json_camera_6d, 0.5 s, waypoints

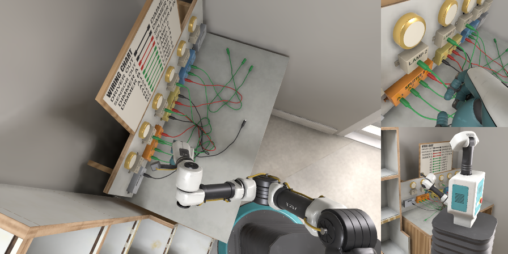R -70 113 1032, -32 34 89, 9 -92 38, 10, tips 17 29 106, 18 65 108, 7 43 74, -10 41 66, -21 39 59. Base. Camera 1985, -6 -28 -96
{"arm": {"position": [-0.070, 0.113, 1.032], "rotation": [-0.944, -0.203, -0.261, 0.091, -0.919, 0.384], "gripper": 0.010, "thumb": [0.017, 0.029, 0.106], "index": [0.018, 0.065, 0.108], "middle": [0.007, 0.043, 0.074], "ring": [-0.010, 0.041, 0.066], "little": [-0.021, 0.039, 0.059]}, "base": [0.000, 0.000, 0.000]}

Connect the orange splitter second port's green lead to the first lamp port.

{"arm": {"position": [0.000, 0.196, 1.040], "rotation": [-0.833, 0.481, -0.272, -0.552, -0.757, 0.349], "gripper": 0.010, "thumb": [0.017, 0.030, 0.106], "index": [0.018, 0.065, 0.108], "middle": [0.007, 0.044, 0.073], "ring": [-0.010, 0.041, 0.066], "little": [-0.021, 0.039, 0.059]}, "base": [0.000, 0.000, 0.000]}
